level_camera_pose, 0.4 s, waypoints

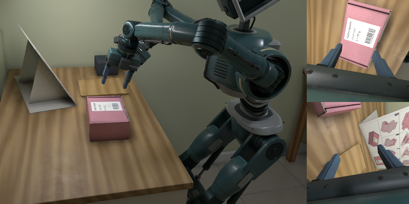R -102 490 1347, -69 70 -16, -68 -71 -16, 88. L -107 480 1126, -29 95 4, 93 28 26, 71. Base. Camera 1464, 3 44 90, 100 -7 0
R474623587431570484432429484088 L473620531471595504593528526071 B500500500

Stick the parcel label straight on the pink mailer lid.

L474612528471596504593527526088
